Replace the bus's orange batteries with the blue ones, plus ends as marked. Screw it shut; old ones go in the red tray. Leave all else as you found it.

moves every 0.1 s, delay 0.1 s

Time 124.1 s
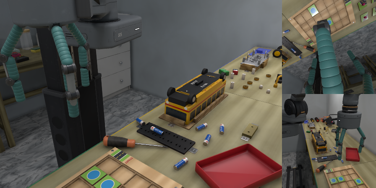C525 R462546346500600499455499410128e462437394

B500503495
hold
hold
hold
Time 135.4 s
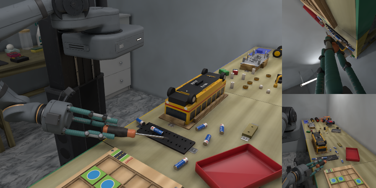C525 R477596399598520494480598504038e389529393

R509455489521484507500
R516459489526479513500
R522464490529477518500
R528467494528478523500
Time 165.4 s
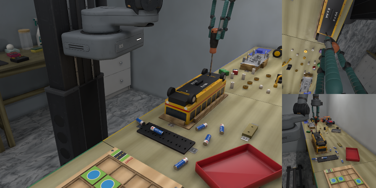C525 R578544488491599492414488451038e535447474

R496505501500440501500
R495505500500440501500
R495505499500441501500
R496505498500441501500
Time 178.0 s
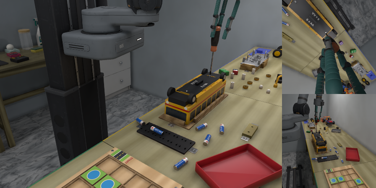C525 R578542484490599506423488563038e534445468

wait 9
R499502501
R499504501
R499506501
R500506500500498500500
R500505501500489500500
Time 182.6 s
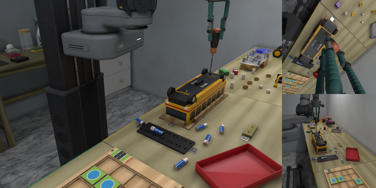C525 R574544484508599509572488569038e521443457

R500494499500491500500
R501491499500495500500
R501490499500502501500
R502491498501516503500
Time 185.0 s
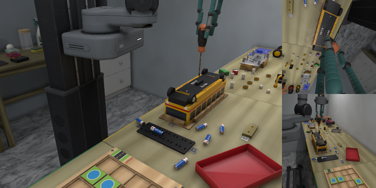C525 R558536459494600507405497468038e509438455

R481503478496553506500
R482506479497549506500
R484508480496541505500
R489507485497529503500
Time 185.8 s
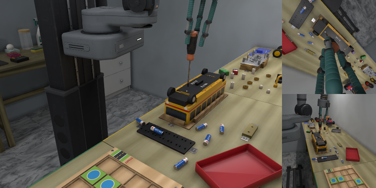C525 R546540446491599508429488570038e504438453

hold
hold
hold
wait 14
R499502499500500501500
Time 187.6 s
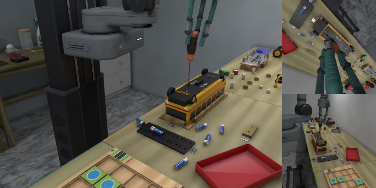C525 R547540446491599508429488569038e504438453

R497505499500500502500
R498506499
R499505499
R500505500
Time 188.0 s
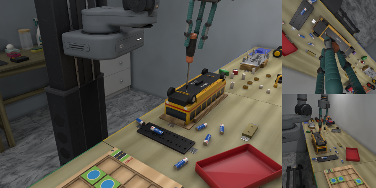C525 R546542445489599508429487569038e506438453

R500505500
R500506500
R500506500500498500500
R500505501500488500500
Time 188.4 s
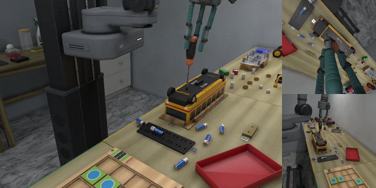C525 R546545445490599508429487569038e507438453

R501503502500475501500
R501504503500459501500
R501504504500447501500
R499504505500442500500
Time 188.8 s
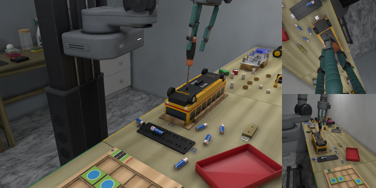C525 R547545447487599501403487521038e509438453

R498504504500441500500
R497504504500441500500
R497504503500441501500
R496504502500441501500
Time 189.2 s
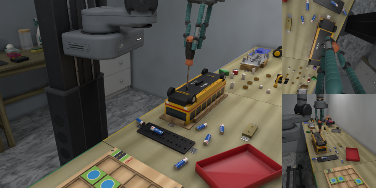C525 R546545449491599492415488449038e506438454

R495504501500440501500
R495504500500440501500
R495504499500441501500
R495504497500441501500
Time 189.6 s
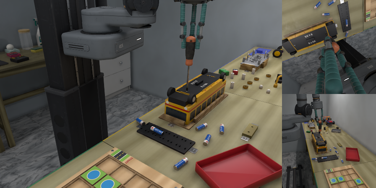C525 R544545450500599487484487402038e498438452

R495504496500441500500e480501478
R496504495500442500500e484501474
R497504494500442500500e489499472
R497504494500443501500e492499473
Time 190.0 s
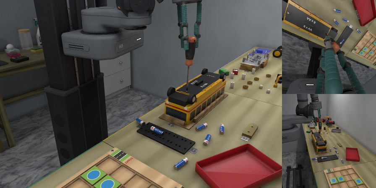C525 R542545449511599492564487424038e489439443

R498504494500442501500e494499479
R498504494500443500500e495501486
R499504495499445500500e498501492
R500504496499446500500
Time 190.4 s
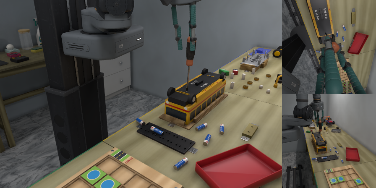C525 R541545447514599503599486497038e485438433

R502504496499447501500
R502504496499452501500
R502504497499461501500
R500504498499474500500
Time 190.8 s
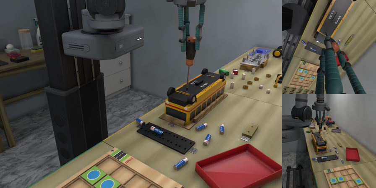C525 R542545445509599511576486564038e486439432

R500504499499488500500
hold
hold
hold
hold
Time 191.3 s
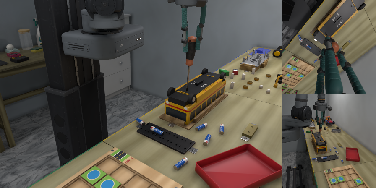C525 R542545445508599512564486575038e488439431

hold
R500501499499502501500
R500497500499505501500
R499495501499514501500
R498494501500525500500
R498497503500538500500
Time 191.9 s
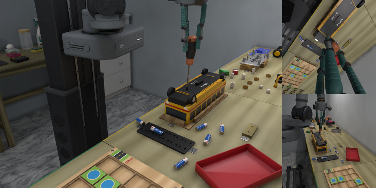C525 R542544445508599510572487569038e487439432

R498499504500548500500
R499500505500552500500
R500500505500553500500
R500500505500555500500
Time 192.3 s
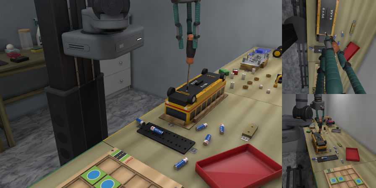C525 R541543447514599502599486501038e484438433

R501500505500557500500
R503500505500558500500
R504500505500559500500
R505500503500559500500
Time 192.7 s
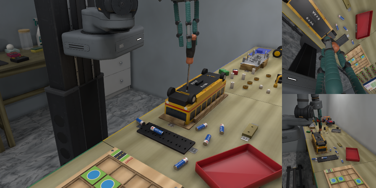C525 R542543449511599493575486435037e488438435

R505500502500558499500
R505500501499558499500
R505500500499558500500
R505500499500558499500
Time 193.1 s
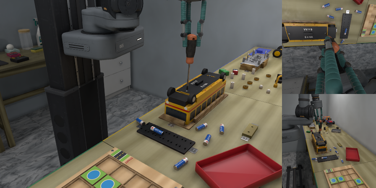C525 R544543450502599487499487401037e497439440

R505500498500558499500e515506500
R504500497499558499500e512506497
R503500496499558499500
R502500495500557499500
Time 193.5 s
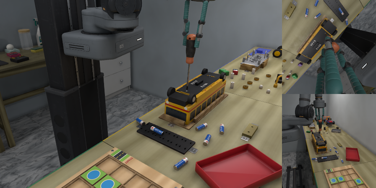C525 R546543449490599491417486445037e505441440

R502500495500558500500
R500500495499558500500
R499500495499557500500
R498500496499550499500
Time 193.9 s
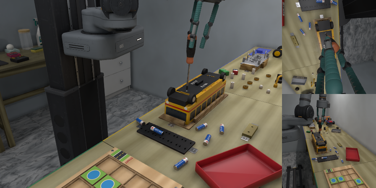C525 R547543447486599500402486517037e506442438

R498499497499539499500
R498499498500524500500
hold
R500500500500502501500
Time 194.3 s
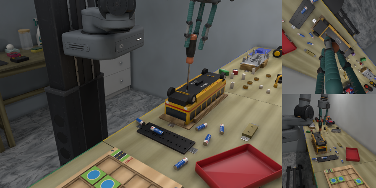C525 R546543445490599508429487569037e503441435

hold
hold
R500500500
hold
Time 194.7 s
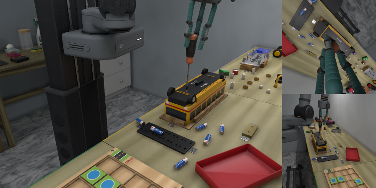C525 R546543445489599508429487569037e504441435

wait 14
R501502500500500499500
R501504501
R500506501
R500506500500498500500
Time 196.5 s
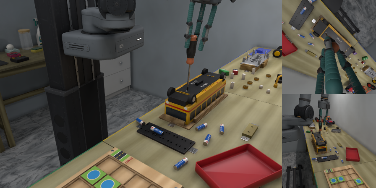C525 R546544446490599508429487569038e504441435

R501505500500488500500
R502504502500475500500
R502504503500459500500
R502504504500447500500
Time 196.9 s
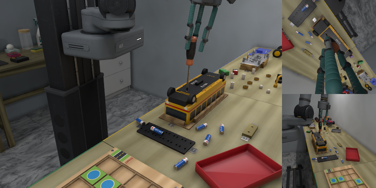C525 R547545446488599505414487549038e507442437

R500504505501442500500
R499504504501441499500
R498504504501441499500
R497504503501441500500
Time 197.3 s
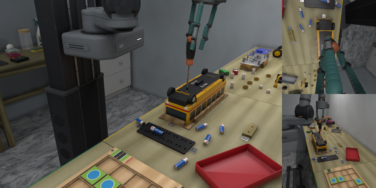C525 R547545449488599494406487468037e507441441

R497504503500441500500
R496504502500440500500
R496504501500440500500
R495504499500441501500
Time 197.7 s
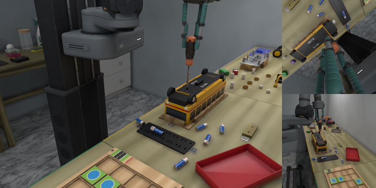C525 R545545450497599487464487408037e501440441

R496504498501441501500
R496504497500440501500
R496504496500441500500
R496504495500441500500
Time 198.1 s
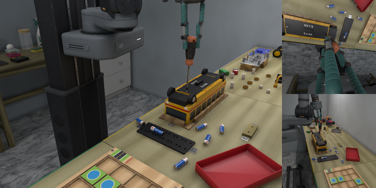C525 R543545450507599488537487408037e494439439

R498504495500442501500
R499505495500443501500
R500505495500444501500
R500505495500446500500
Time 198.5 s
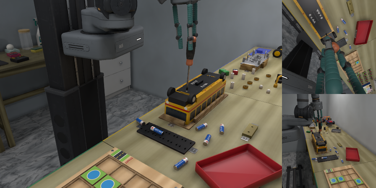C525 R541545448513599499597487477037e486438434

R501505495500447500500
R502505495500447500500
R502505496500452500500
R502505497500461500500
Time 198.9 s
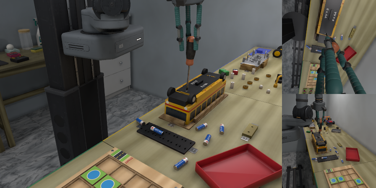C525 R542544446511599508589486544037e486439432

R501502498499475500500
R500499500499491500500
R500496500499506500500
R499494501499519500500
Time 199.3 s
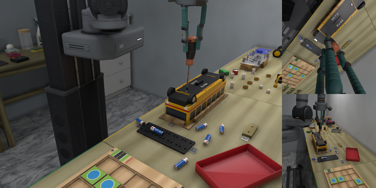C525 R542544445508599511567487573037e487439432

R498495502500532500500
R498498504500543500500
R498500505500550500500
R499500505500552500500
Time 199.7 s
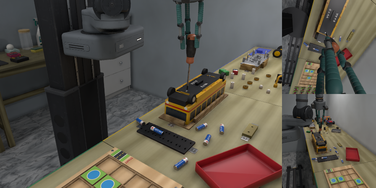C525 R542543446512599506591487539037e484438433

R500500505500554500500
R501500505500556500500
R502500505500557500500
R503500504500558500500
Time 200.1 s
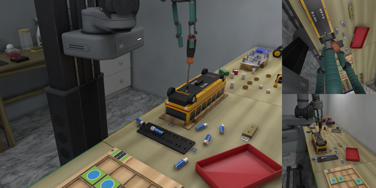C525 R542543448513599496592486462037e486438435

R504500504500559500500e520503508
R505500503500559500500
R504500501500558499500
R506500501500559499500
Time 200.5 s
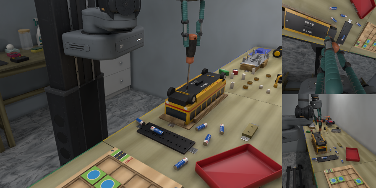C525 R543543450505599488531487406037e494439439

R506501501499558499500
R505500498499558499500
R504499497500558499500
R503500496500558499500
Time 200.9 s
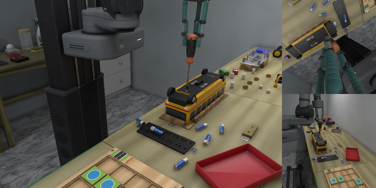C525 R546543450493599489439487422037e504441441

R503500496499557500500
R502500495499557500500
R501500495499558500500
R500500494499558499500
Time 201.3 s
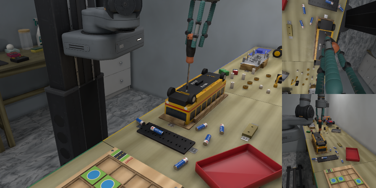C525 R547543448487599497402486485037e506441440

R499500495499555499500
R498500496500544500500
R498499498500531500500
R500499499499516500500
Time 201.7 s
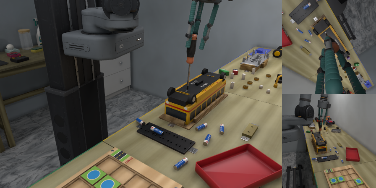C525 R546543446489599508423487563037e503441436

hold
hold
R500500500500500500500
hold
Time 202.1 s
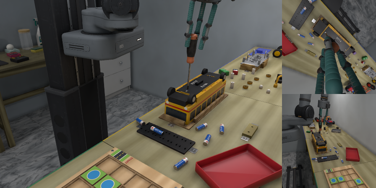C525 R547543446490599508429487569037e503441436

R499500500
hold
hold
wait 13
R500502500500500501500
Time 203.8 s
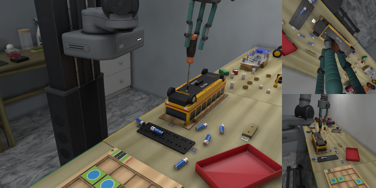C525 R546543446490599508429487569037e503441436

R500505501
R500506501
R500506501500498500500
R500504501501488500500
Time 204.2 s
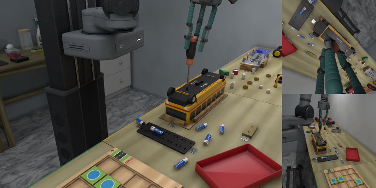C525 R546545446489599508429487569037e505441436

R501504502501475501500
R501504504500459501500
R501504505500447500500
R499504505500442500500
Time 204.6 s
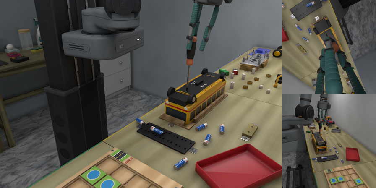C525 R547545447486599502406486531037e507441438

R499504505501441500500
R498504504501441501500
R497504503501440501500
R496504502500441500500
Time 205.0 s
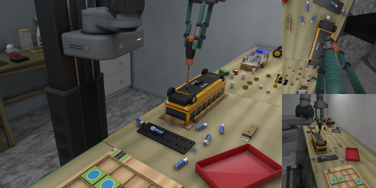C525 R546545449489599491415486449037e507441442

R495504502500441500500
R495504500500441501500
R496504499500440501500
R495504497501441501500
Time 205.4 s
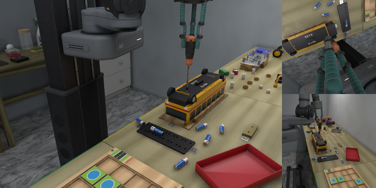C525 R544545451502599486495486401037e498439441

R495504496500440500500
R496504496500440500500
R498504496500441501500
R499505495500442501500
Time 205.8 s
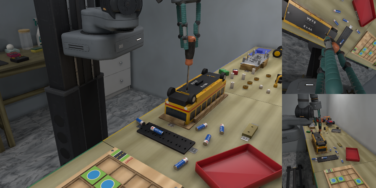C525 R542544449512599492572486433037e489438436

R499505495500444500500
R499505495500446500500
R501505495500447500500
R502505495500448501500
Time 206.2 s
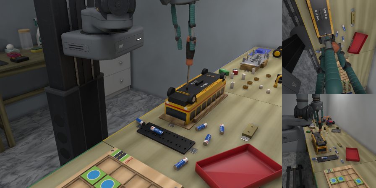C525 R541544447514599503599485506037e484438433

R503505496500449501500
R502505497500453500500
R502505497500460500500
R501503498500472500500
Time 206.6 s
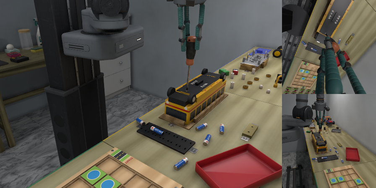C525 R542544445510599511577486562037e487439432

R501499499500488500500
R499496501500503500500
R499495502500517500500
R498496502499529500500
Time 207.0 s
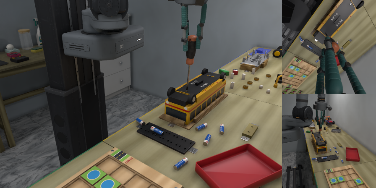C525 R542543445508599512570486570037e487439432

R498498503499541500500
R498499504500549500500
R498500505500553500500
R499500505500553500500
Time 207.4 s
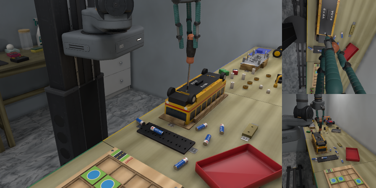C525 R541543447514599504598486515037e483438433

R501500506500554500500
R502500505500555500500
R503500505500556500500e517501506
R503500504500558500500
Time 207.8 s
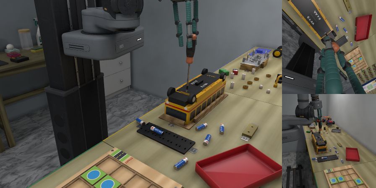C525 R542543449512599493579486440037e486438435

R502500503500559499500
R506500503500558499500
R507500502500558499500
R506500500500558499500
